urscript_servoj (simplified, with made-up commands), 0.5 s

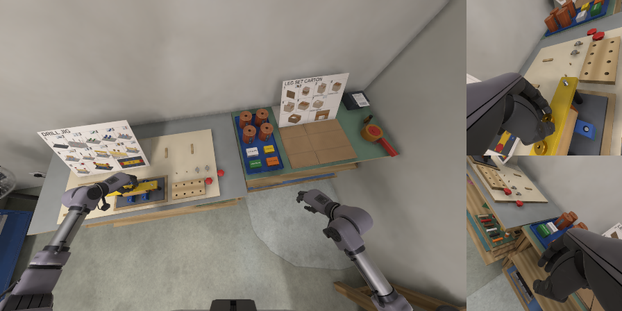R joints -34 41 129 41 -52 -14, 310 -319 188, 0 0 -100, 82 57 0, 22, tips 15 29 124, 22 66 126, 5 65 125, -11 40 66, -27 38 60. L joints -13 52 92 76 -47 -41, 399 504 145, 0 0 -100, -86 51 0, 12, tips 15 -32 124, 22 -59 126, 5 -58 124, -12 -43 55, -28 -41 51. Torso joints 638. Base. Head 0 66. Camera 220 0 928, 41 0 -91, 0 -100 0
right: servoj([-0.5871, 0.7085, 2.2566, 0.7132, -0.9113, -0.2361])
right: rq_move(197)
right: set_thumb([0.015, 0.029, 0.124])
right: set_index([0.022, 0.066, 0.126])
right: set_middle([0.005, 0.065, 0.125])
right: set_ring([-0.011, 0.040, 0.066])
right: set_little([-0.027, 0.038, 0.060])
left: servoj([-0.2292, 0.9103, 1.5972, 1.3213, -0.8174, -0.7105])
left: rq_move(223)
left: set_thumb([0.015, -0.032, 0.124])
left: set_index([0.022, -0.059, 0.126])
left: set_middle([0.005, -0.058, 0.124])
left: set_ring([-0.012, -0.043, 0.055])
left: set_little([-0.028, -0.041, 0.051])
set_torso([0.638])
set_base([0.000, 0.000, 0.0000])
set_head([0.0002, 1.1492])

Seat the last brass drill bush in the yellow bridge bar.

right: servoj([-0.5882, 0.7104, 2.2575, 0.7133, -0.9104, -0.2343])
right: rq_move(198)
right: set_index([0.023, 0.067, 0.125])
right: set_little([-0.027, 0.037, 0.059])
left: servoj([-0.2277, 0.9068, 1.5941, 1.3184, -0.8188, -0.7121])
left: rq_move(255)
left: set_thumb([0.016, -0.031, 0.124])
